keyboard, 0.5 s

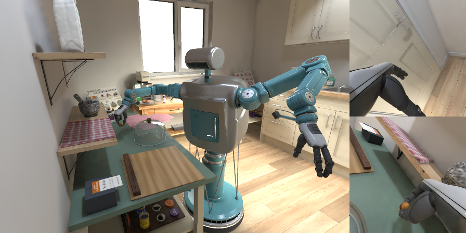R -384 415 1182, 0 100 0, -72 0 -69, 7, tips 15 31 124, 16 60 125, 7 44 63. L 449 346 537, 0 100 0, -5 0 100, 96, tips 15 12 123, 21 -106 124, 4 -106 125. Base. Camera 556, -1 30 95, 100 2 0

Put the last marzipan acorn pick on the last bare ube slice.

R> a52 w119 e10 x7
